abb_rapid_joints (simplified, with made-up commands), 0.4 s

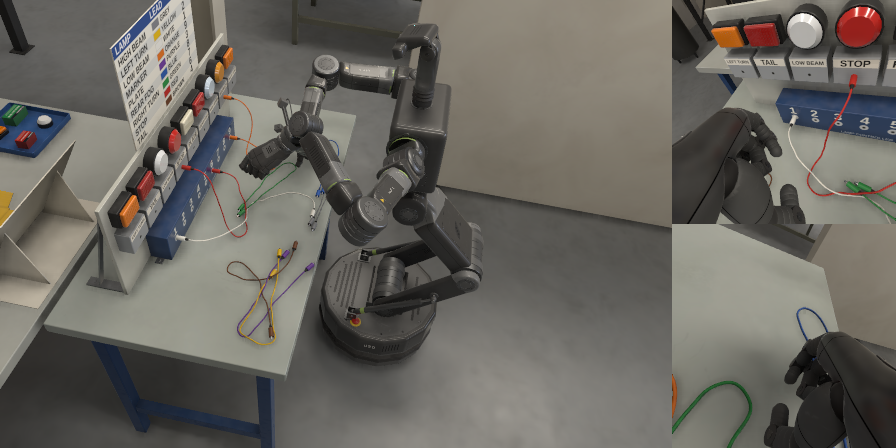R joints 95 -3 -105 91 -85 113 24, 379 -9 37, 20 -6 -98, -30 -96 0, 12, tips 17 28 106, 17 66 107, 6 44 74, -10 40 66, -21 39 60. L joints 139 75 -108 124 -103 87 -86, 432 333 277, 23 -26 -94, -76 -65 0, 18, tips 17 -24 106, 17 -70 108, 7 -44 74, -10 -40 66, -21 -39 60. Torso joints 278. Base. Camera 57 1428 1299, 8 -68 -73, -98 -20 8
T_ROB_R: MoveAbsJ [95.1,-2.7,-105.1,90.7,-84.8,113.0,24.3], v10, fine, tool0;
T_ROB_R: g_MoveTo 11.7;
T_ROB_R: Set_thumb [17.4,28.1,106.1];
T_ROB_R: Set_index [17.4,66.1,107.5];
T_ROB_R: Set_middle [6.4,43.6,74.2];
T_ROB_R: Set_ring [-9.7,40.2,66.4];
T_ROB_R: Set_little [-21.1,38.9,59.7];
T_ROB_L: MoveAbsJ [139.4,75.2,-108.3,123.9,-102.7,86.9,-86.3], v10, fine, tool0;
T_ROB_L: g_MoveTo 18.3;
T_ROB_L: Set_thumb [16.6,-23.6,106.4];
T_ROB_L: Set_index [17.0,-70.3,107.6];
T_ROB_L: Set_middle [6.6,-43.6,74.4];
T_ROB_L: Set_ring [-9.7,-40.1,66.3];
T_ROB_L: Set_little [-21.2,-38.8,59.7];
Set_torso [278.4];
Set_base [0.0,0.0,0.0];

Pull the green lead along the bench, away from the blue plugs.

T_ROB_R: MoveAbsJ [93.2,-1.3,-107.6,86.3,-91.1,111.0,15.7], v150, fine, tool0;
T_ROB_R: g_MoveTo 12.0;
T_ROB_R: Set_thumb [17.4,28.0,106.0];
T_ROB_R: Set_index [17.3,66.0,107.4];
T_ROB_R: Set_middle [6.4,43.6,74.3];
T_ROB_R: Set_ring [-9.7,40.3,66.4];
T_ROB_R: Set_little [-20.8,38.8,59.7];
T_ROB_L: MoveAbsJ [139.2,75.2,-108.3,124.0,-102.8,86.8,-86.3], v10, fine, tool0;
T_ROB_L: g_MoveTo 18.6;
T_ROB_L: Set_thumb [16.5,-23.5,106.5];
T_ROB_L: Set_index [16.5,-70.6,108.1];
T_ROB_L: Set_middle [6.6,-43.6,74.5];
T_ROB_L: Set_ring [-9.7,-40.1,66.5];
T_ROB_L: Set_little [-20.9,-38.9,59.6];
Set_torso [279.3];
Set_base [0.0,0.2,0.0];
